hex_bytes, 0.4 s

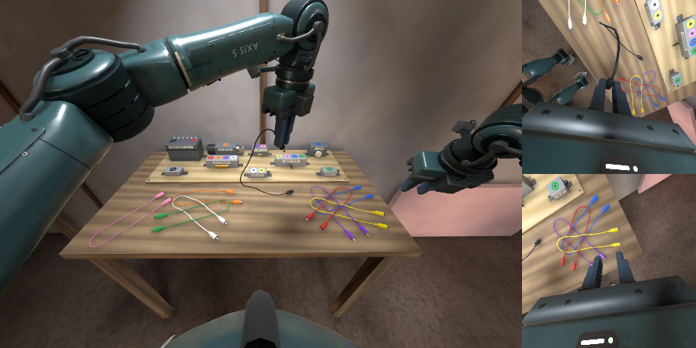R 383 296 321, 11 91 41, 97 0 -26, 26. L 50 192 377, -8 99 7, 69 0 72, 13. Base. Head 0 38. Camera 510, 0 62 79, 100 0 0

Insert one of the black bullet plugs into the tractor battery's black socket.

800800800800800800C4084D6EE5557679FDAFFFF7800800800800800
